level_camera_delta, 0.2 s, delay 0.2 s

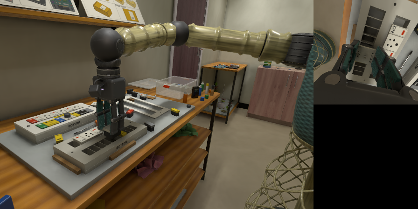R -128 258 520, 0 100 1, -84 0 54, 41. Base. Camera 1138, 2 34 94, 100 -5 0

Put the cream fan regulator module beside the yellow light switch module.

R500509501500499500491
